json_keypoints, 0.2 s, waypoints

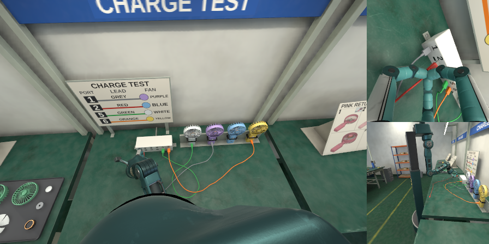R 481 -5 58, 66 -27 -70, 1 -93 36, 0, tips 0 -9 137, 5 3 135, -9 5 137. Base. Head -28 52. Camera 97 -36 764, 55 -29 -78, -47 -88 0
{"arm": {"points": [402.1, 26.8, 142.6, 481.4, 4.3, 54.8, 481.5, -14.5, 62.0], "thumb": [0.0, -9.2, 136.8], "index": [4.9, 2.8, 135.4], "middle": [-8.7, 5.0, 137.1]}, "base": [0.0, 0.0, 0.000], "head": [-0.494, 0.902]}

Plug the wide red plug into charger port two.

{"arm": {"points": [411.2, 20.4, 116.5, 490.2, -4.9, 29.3, 489.8, -23.5, 36.5], "thumb": [0.0, 4.7, 125.8], "index": [-9.1, -5.4, 122.2], "middle": [8.2, -4.9, 121.1]}, "head": [-0.492, 0.902]}
